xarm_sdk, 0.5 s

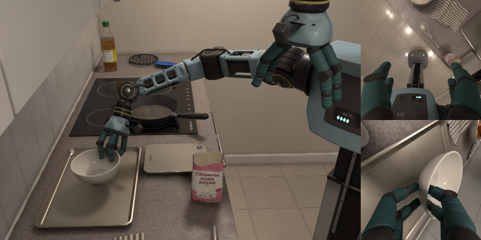R 440 -634 74, 61 19 -77, 75 16 64, 0, tips 19 -9 128, 19 5 130, -19 9 130, -19 -6 130. L 408 -64 481, 0 0 -100, 0 -100 0, 112, tips 19 66 131, 19 -66 131, -19 -66 131, -19 66 131. Camera 957 181 733, -63 -60 -49, -69 73 -1
right.set_servo_cartesian([439.8, -633.9, 73.9, 140.3, -2.7, 104.2])
right.set_gripper_position(0)
right.move_thumb(18.5, -8.8, 128.3)
right.move_index(18.6, 5.4, 129.7)
right.move_middle(-18.6, 9.1, 129.6)
right.move_ring(-18.6, -6.2, 129.7)
left.set_servo_cartesian([407.5, -64.1, 481.1, -179.9, 0.1, 0.1])
left.set_gripper_position(850)
left.move_thumb(18.6, 66.1, 131.0)
left.move_index(18.6, -66.1, 131.1)
left.move_middle(-18.6, -66.1, 131.1)
left.move_ring(-18.6, 66.1, 131.0)

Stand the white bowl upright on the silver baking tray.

right.set_servo_cartesian([443.6, -643.0, 49.3, 140.0, -2.1, 103.1])
right.move_thumb(18.4, 5.2, 121.3)
right.move_index(18.6, -22.4, 110.5)
right.move_middle(-18.6, -24.9, 103.6)
right.move_ring(-18.6, 26.8, 104.8)
left.set_servo_cartesian([407.1, -63.8, 481.3, -180.0, 0.1, 0.1])
